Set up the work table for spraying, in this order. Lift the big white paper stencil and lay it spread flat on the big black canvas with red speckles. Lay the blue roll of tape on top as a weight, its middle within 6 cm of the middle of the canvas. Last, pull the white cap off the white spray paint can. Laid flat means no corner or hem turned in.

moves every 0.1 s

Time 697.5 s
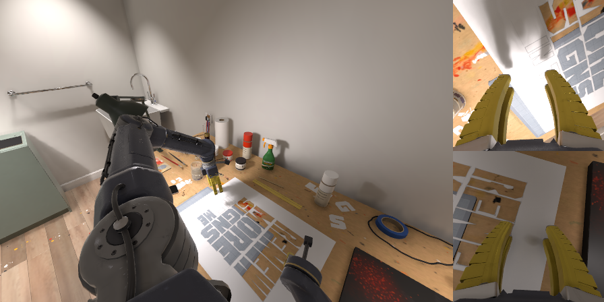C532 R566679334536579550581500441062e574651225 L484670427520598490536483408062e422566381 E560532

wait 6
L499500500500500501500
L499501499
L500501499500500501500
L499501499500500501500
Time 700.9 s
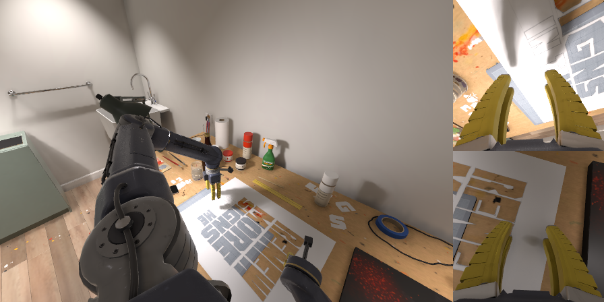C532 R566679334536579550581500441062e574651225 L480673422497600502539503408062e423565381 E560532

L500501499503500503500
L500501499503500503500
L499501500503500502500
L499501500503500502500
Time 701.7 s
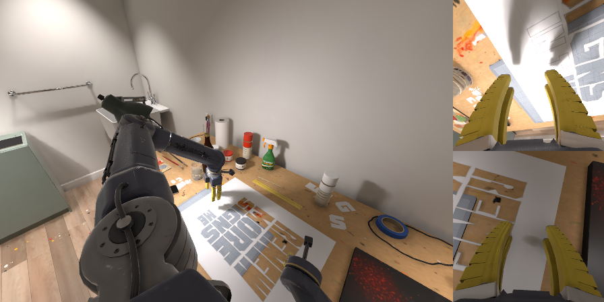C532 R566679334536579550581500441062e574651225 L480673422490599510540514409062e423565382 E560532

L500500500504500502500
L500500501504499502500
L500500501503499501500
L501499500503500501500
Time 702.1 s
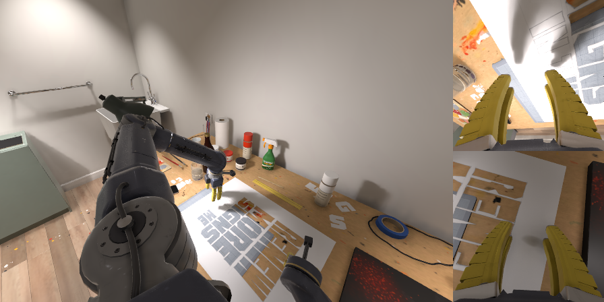C532 R566679334536579550581500441062e574651225 L480673422488598515540519411062e424565382 E560532

L500499500504500501500e497504498
L500499501504499501500e498504499
L500500501504499501500e498504499
L501499501504499501500e498504499
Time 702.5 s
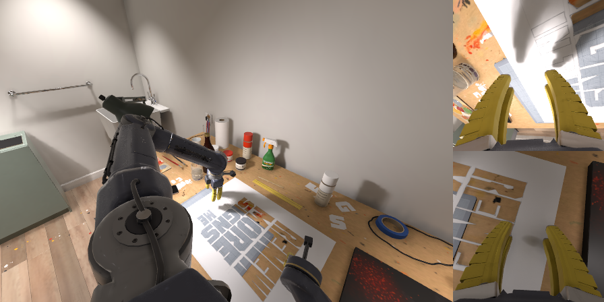C532 R566679334536579550581500441062e574651225 L480673422487597520541523412062e423566382 E560532

L502498501505499501500e498504499
L501498501505499501500e498504499
L501498501506499501500e497504498
L501497502506499501500e497503498
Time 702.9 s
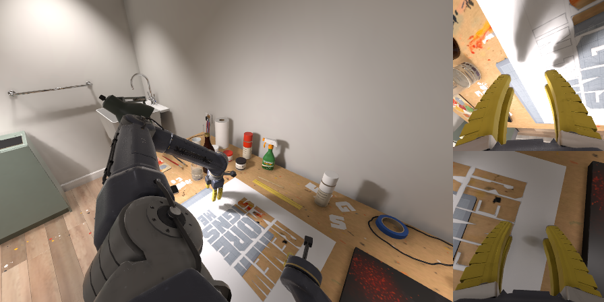C532 R566679334536579550581500441062e574651225 L480672422486596522541526413062e423566382 E560532

L502497502507499500500e497503498
L502496502508499500500
L502496502508498500500
L502495503509498500500
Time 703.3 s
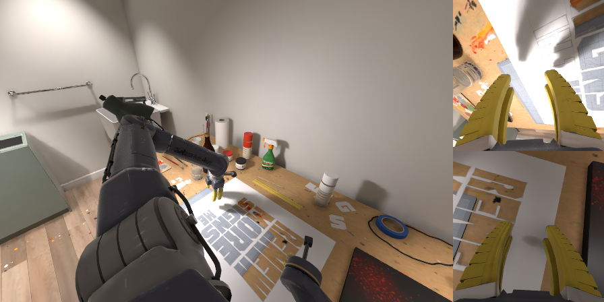C532 R566679334536579550581500441062e574651225 L481672422486596525541529413062e423566382 E560532

L502495503
L501495503509498500500e496502498
L501494503e497501498
L501494503508499500500e497501498
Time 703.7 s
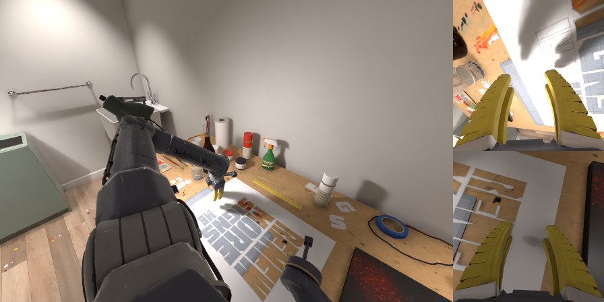C532 R566679334536579550581500441062e574651225 L481671423485595529542532415062e423567381 E560532

L501495503507499500500e497500499
L501496502506499499500e498500499
L501497502e498500499
L501498501502500500500e499500499
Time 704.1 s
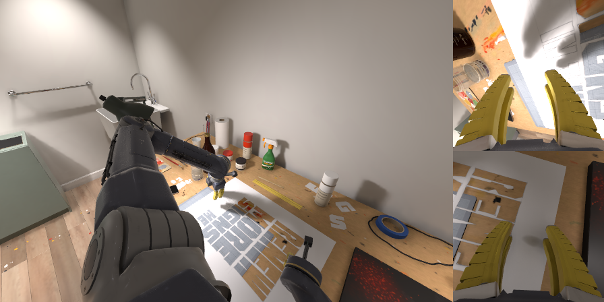C532 R566679334536579550581500441062e574651225 L481670423485592535543538418062e422567381 E560532

L501498501e499500500
L500499500501500500500e500500500
L500500500
L500500500501500500500
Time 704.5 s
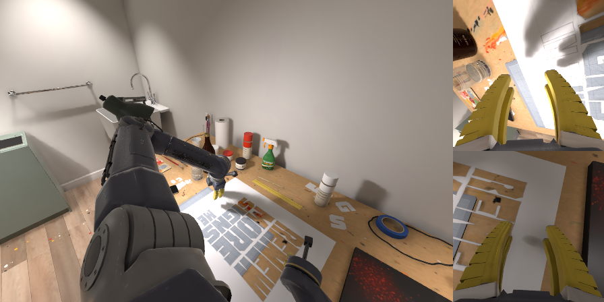C532 R566679334536579550581500441062e574651225 L482670423485592536543539419062e422567381 E560532

hold
hold
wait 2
L501500500500500499500e498503499
L502499501499500498500e495506497
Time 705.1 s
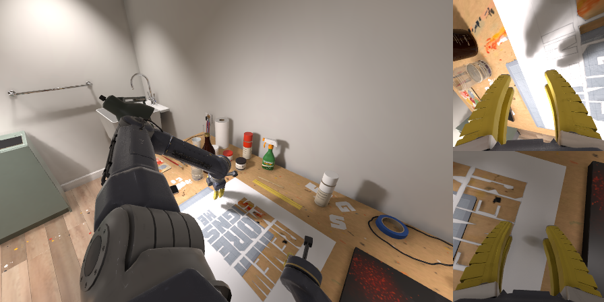C532 R566679334536579550581500441062e574651225 L482669424486592537543539419062e422567381 E560532

L503499502499500497500e492509495
L504499502499501497500e490513493
L505498503499501496500
L506497504499501494500
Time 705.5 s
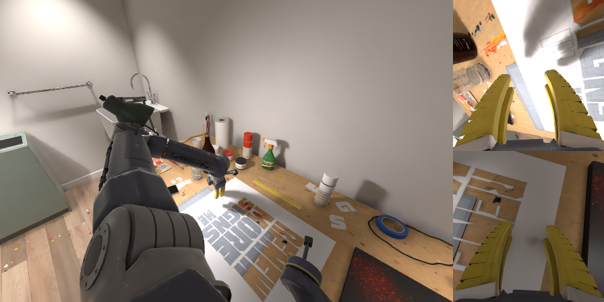C532 R566679334536579550581500441062e574651225 L484669424490593535544536418062e418572378 E560532

L506496505499501493500e483527486
L506496504498501493500e483532484
L506496505498501492500e484535482
L504496506499502491500e485537479
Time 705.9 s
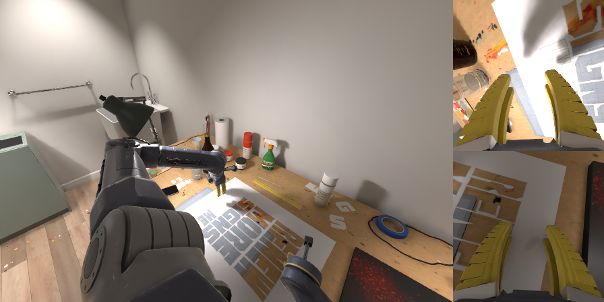C532 R566679334536579550581500441062e574651225 L486667426501594533546529416062e412584372 E560532

L502497505499502490500e485540477
L501497504499502490500e488543475
L500498504499502489500e492545473
L499499504499502489500e495546472
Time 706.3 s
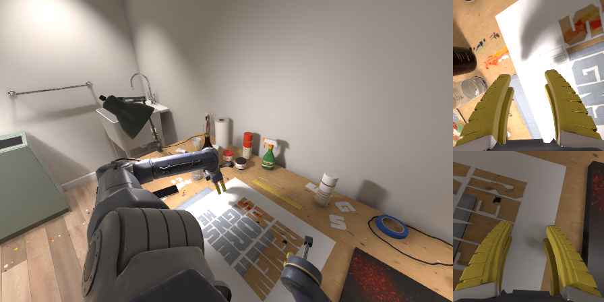C532 R566679334536579550581500441062e574651225 L487666428513594531547521414062e407601362 E560532

L497501502499502489500e499546471
L496502501500502489500e502546470
L494505499500502489500e505545469
L494507498500501490500e508543470
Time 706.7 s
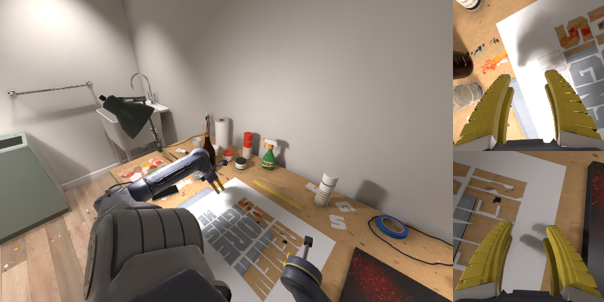C532 R566679334536579550581500441062e574651225 L485666429531591528547511412062e407620350 E560532

L494508496500501490500e511541470
L494509495501501491500e513539471
L495511494501501491500e515535472
L496512493501501492500e516531475
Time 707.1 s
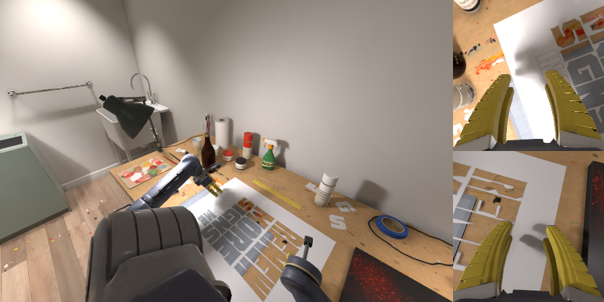C532 R566679334536579550581500441062e574651225 L483670427544585528547505412062e412636338 E560532

L496512492501501493500e515527477
L497510493501501494500e515523480
L498509493500501495500e514519483
L499508494500500496500e511515486
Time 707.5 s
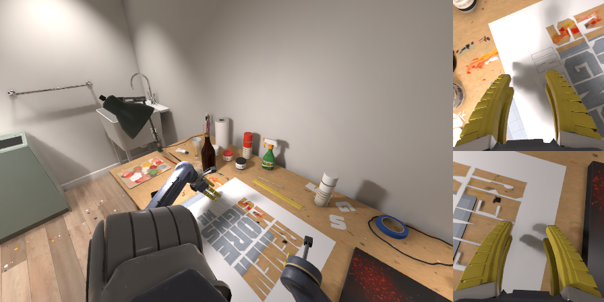C532 R566679334536579550581500441062e574651225 L481674424552581528545501411062e418645330 E560532

L499507495500500497500e508511489
L499505497500500498500e506507493
hold
hold
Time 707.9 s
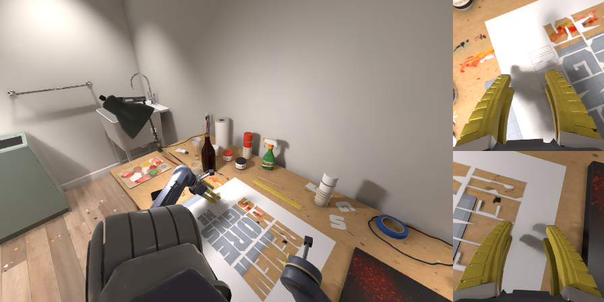C532 R566679334536579550581500441062e574651225 L481677422555579528545500411062e421649326 E560532

hold
E494504
E472517
E439537
E405558
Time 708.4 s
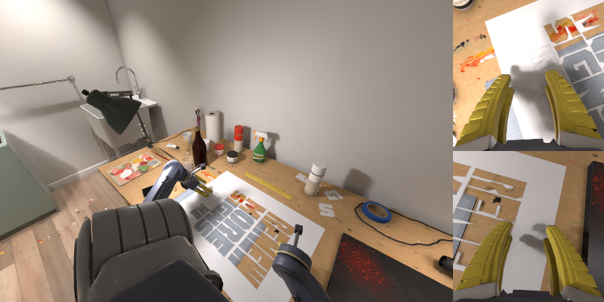C535 R556678340531579553586500449062e574650233 L463675420552579533553500415062e412647319 E555535

E381573
E373578
E383572
E410555
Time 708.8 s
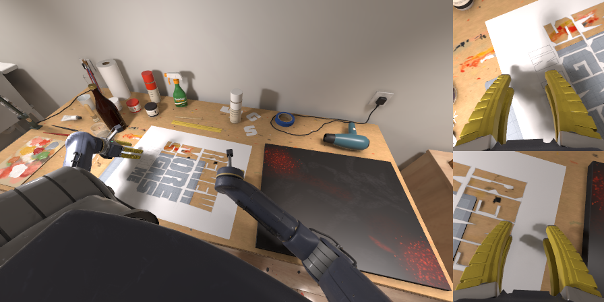C553 R495672358502579562600500497062e562643272 L374669383530579554588500452062e378641270 E526552

E446533
hold
hold
hold
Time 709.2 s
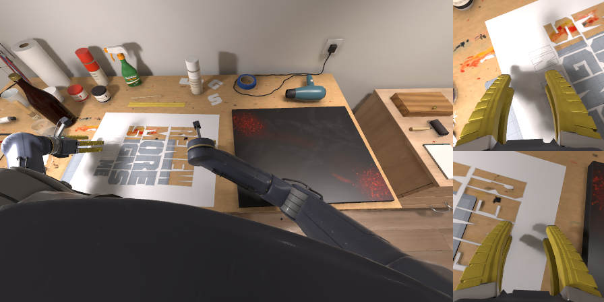C559 R471670357490579561599500515062e553641285 L348667359519579558595500469062e373639249 E516559

hold
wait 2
R500506500 L500507500
R500512500 L500514500
R500513500 L500517500
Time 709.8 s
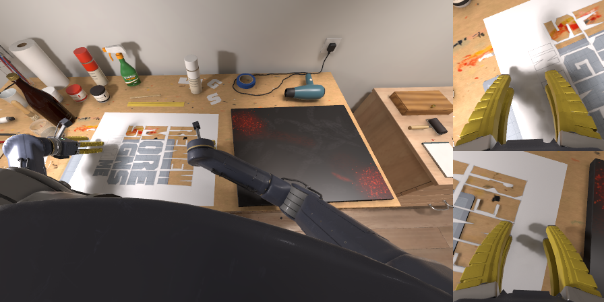C559 R471672357490579561599500515062e553641285 L348670359519579558595500469062e374640249 E515559

R500510500 L500515500
R500509500 L500513500
R500508500 L500510500
R500507500 L500507500
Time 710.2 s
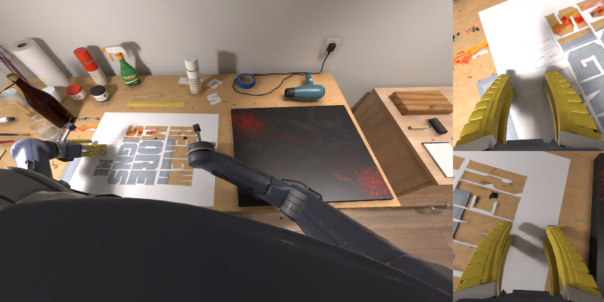C559 R471675357490578561599500515062e554642285 L348674359519579558595500469062e376641249 E515559

R499508500499500500490 L501508500500500500490
R497508500499500500490 L503508500500500500490e508505501
R494507500500500500490 L506508500500500500490
R492508500500500500490 L509508500499500500490
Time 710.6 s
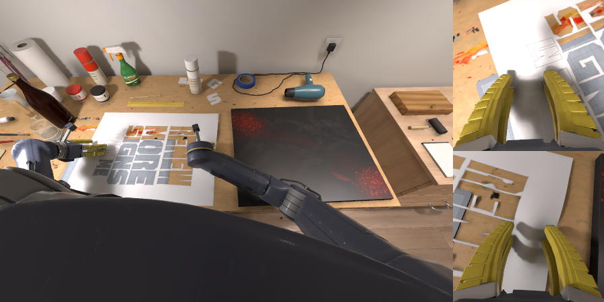C559 R470675357491579561599500516056e552642285 L348674359519579559595500469058e377642249 E515559

R492508500500500500490 L510509500499500500490
R491508500499500501490 L510508500500500499490
R489507500499500501490e493498502 L510508499500500499490
R488507499500501501490e492498502 L510509499500500499490
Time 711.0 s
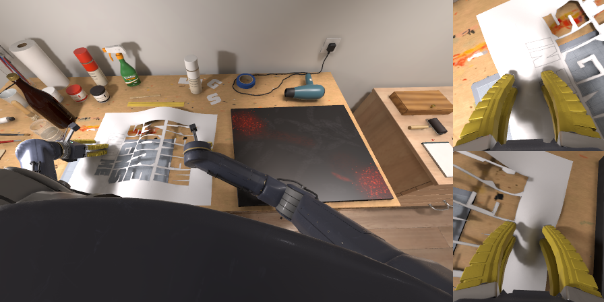C559 R467675357491579561599499516045e550641286 L351674359519579559595501469047e378643249 E515559

R490507500500501500490 L510509500499500499490
R492508500500500500490 L507509500499500499490
R495507500500500501490 L504508500500500500490
L502508500500500500490
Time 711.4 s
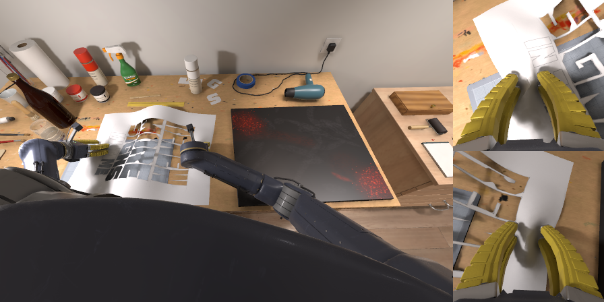C559 R465675357491579561599500515039e548640286 L354674359519579559595501469032e379643248 E515559

R498508500499500500490 L501508500500500499490
R499507500499500500490 L500508500500500499490
R500507500500500500490 L501508500500500500490
R501507500500500500490 L501508499
